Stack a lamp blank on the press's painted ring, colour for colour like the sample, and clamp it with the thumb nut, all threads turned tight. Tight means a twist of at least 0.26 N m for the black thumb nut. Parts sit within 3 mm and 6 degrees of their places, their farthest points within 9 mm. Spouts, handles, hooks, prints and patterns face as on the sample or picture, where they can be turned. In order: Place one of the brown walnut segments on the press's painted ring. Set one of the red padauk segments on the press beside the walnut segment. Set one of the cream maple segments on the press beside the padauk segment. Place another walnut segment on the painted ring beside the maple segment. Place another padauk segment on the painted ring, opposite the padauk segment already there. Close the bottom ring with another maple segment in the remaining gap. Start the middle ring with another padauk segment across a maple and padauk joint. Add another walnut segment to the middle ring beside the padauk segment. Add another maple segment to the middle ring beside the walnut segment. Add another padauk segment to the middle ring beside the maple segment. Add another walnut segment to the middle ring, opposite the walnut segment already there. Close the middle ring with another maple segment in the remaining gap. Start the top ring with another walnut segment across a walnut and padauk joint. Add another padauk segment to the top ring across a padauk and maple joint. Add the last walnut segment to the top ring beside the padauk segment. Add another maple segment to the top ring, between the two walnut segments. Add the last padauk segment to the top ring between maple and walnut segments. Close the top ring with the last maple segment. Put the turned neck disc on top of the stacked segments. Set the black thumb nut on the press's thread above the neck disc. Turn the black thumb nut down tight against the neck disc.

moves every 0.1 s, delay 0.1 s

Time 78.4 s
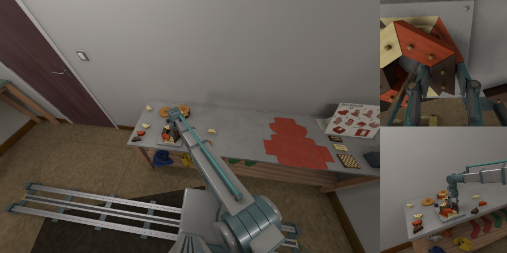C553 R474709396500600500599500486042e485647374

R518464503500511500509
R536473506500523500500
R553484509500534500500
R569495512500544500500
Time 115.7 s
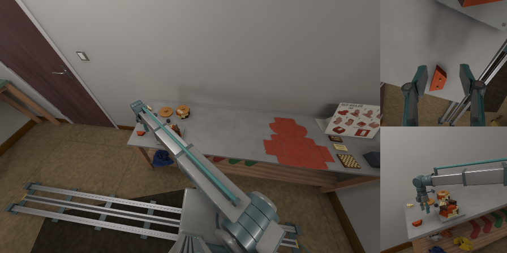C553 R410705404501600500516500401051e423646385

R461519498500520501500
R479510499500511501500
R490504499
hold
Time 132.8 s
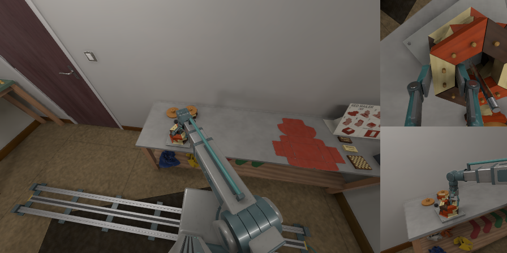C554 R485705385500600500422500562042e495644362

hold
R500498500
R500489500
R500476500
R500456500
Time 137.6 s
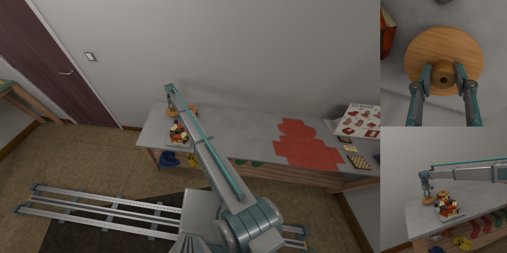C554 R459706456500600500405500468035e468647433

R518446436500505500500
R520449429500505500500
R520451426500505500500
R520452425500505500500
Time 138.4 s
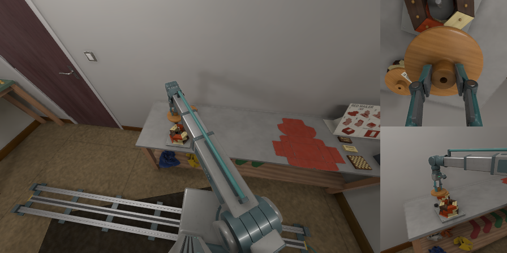C554 R471676411500600501402500480035e481620387

R516507442499504500500
R512512457500503500500
R508510473
hold
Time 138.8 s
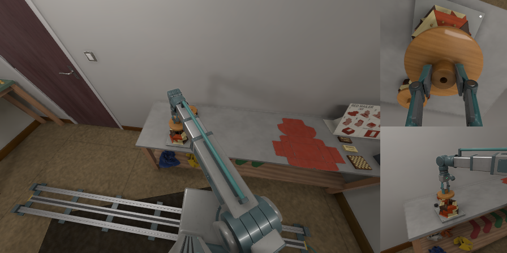C554 R475679395500600500401500484035e486622372

hold
R500500499
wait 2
R500504499
R500508499
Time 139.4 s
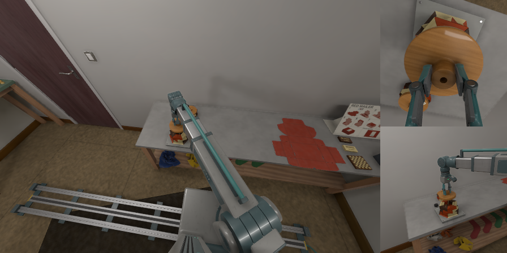C554 R476680393500600500401500484035e486623370

R500511499
R500513499
R500519500
R500526500
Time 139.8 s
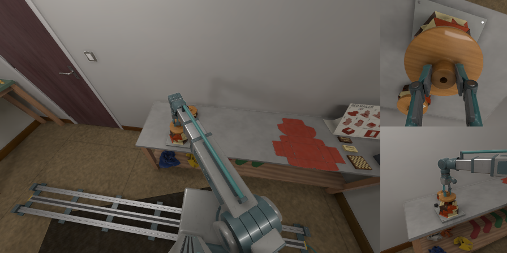C554 R476684393500600500401500484035e486627370

R500530500
R500529500
R501523500
R500515500
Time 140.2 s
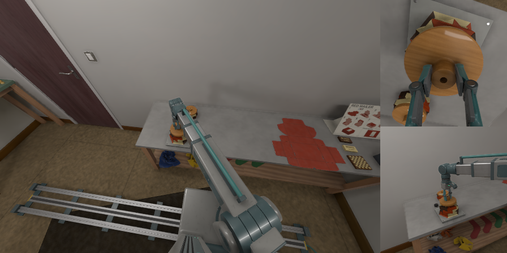C554 R476693393500600500401500484035e486635370

R500509500
R500505500
R500503500
hold
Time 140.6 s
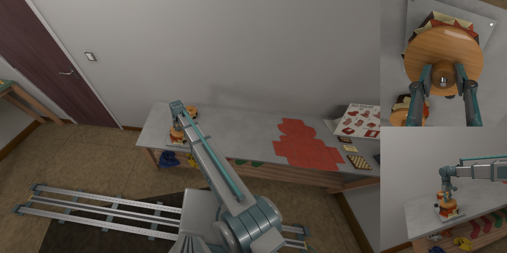C554 R476696393500600500401500484035e486637370

hold
R500502500500500500510
R500502500500500500509
hold
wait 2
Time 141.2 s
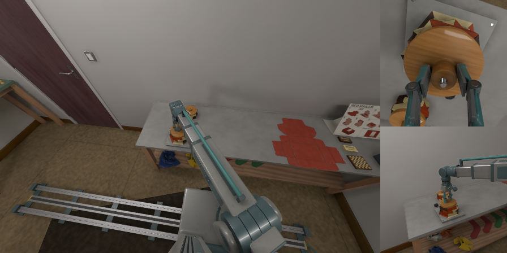C554 R476696393500600500401500484044e486637370

hold
R500494500
R500484501500499500500
R498473507500493500509
R496465517500484500500
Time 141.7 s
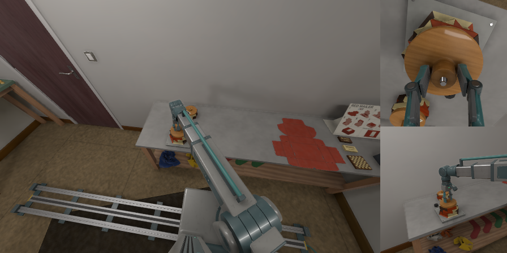C554 R476694393500600500401500483044e486634371

R492468532500470500500
R488478546500457500500
R484495557500447500500
R482510563500441500500
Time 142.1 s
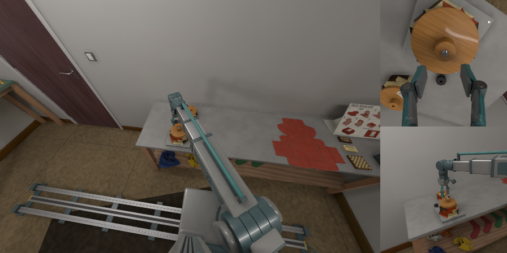C554 R473684403500600500413500452053e483627383

R483528564500440500500
R484546561500442500500
R487561552500451500500
R490568539500463500500
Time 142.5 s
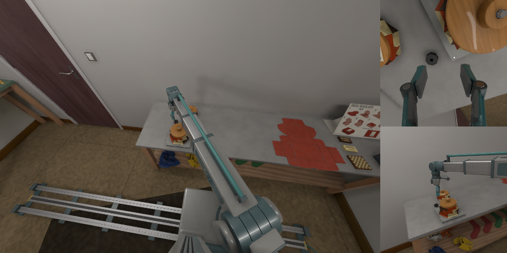C554 R468694424500600500460500408053e477638403

R494562524501476500500
R497548512
R499530504501495500500
hold
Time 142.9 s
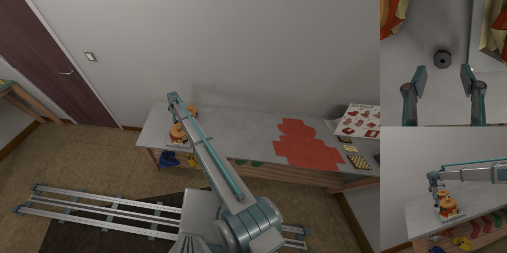C554 R466713432500600500486500401053e475653409

hold
hold
hold
R499506500
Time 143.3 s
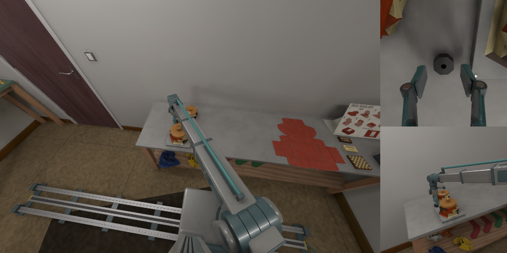C554 R466715432500600500487500401053e475654409

R499512500
R499517500
R500517500
R500515500
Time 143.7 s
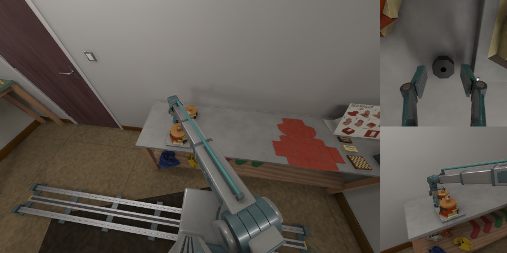C554 R465719432500600500487500401053e475658409

R500512500500500500460
R500508500500500500460
R500504500500500500460
R500501500500500500460
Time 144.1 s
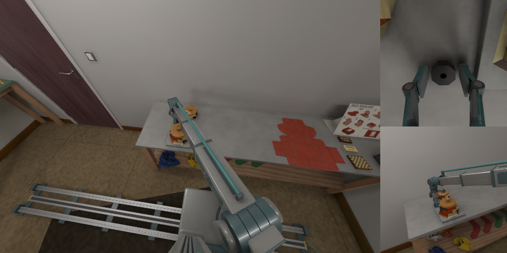C554 R466722432500600500487500401038e475661409

R500500500500500500462
hold
R500498500
R500491500
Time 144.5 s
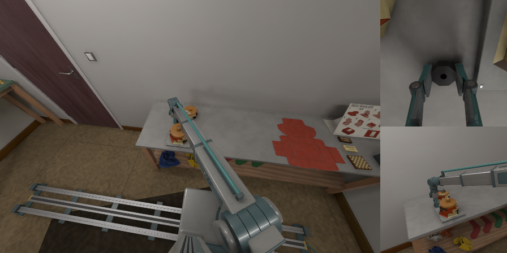C554 R465722432500600500487500401035e475660409

R500480500500499500500
R501462496500495500500
R503447491500487500500
R506436481500474500500
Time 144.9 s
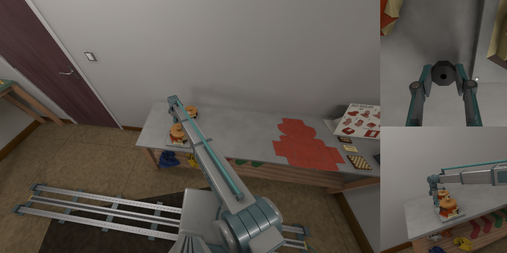C554 R466713431500600500491500400035e475652408

R508432471500461500500
R510432462500450500500
R511435457500443500500
R512449455500439500500
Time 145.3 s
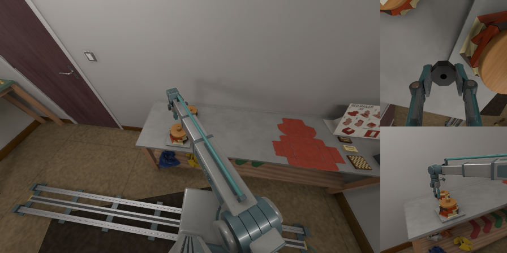C554 R469691420500600501539501408035e479633397

R512465455499437500500
R512482455499437499500
R512493455500437499500
R512500456500440500500
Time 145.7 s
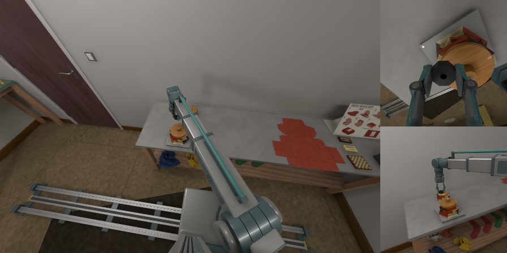C554 R472682406500600500589500455035e482625383

R511503460500445500500
R508504469499456500500
R506503478499469500500
R503502488500482500500
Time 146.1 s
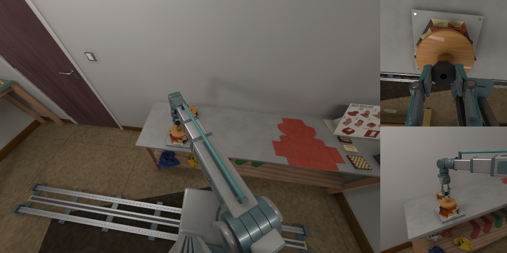C554 R475683395500600500600500507035e486626372

R502501494500492500500
hold
hold
hold
R500505501
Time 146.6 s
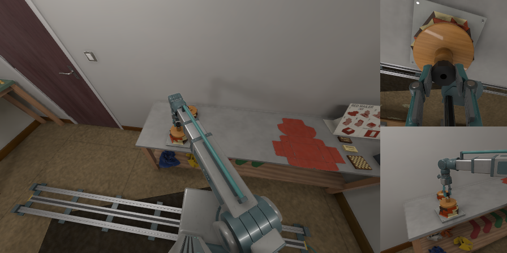C554 R476683393500600500599500514035e486626370

R500509501
R500511501
R500509500
R500508500
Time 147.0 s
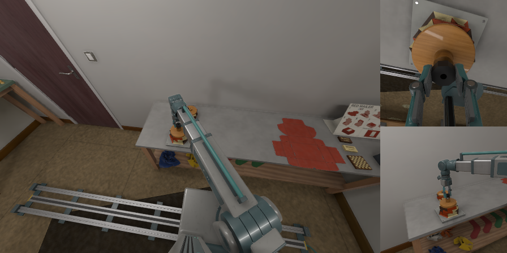C554 R476686393500600500599500514035e486628371

R500507500500502500500
R500505500500515500500
R500505501500532500500
R500505501500552500500
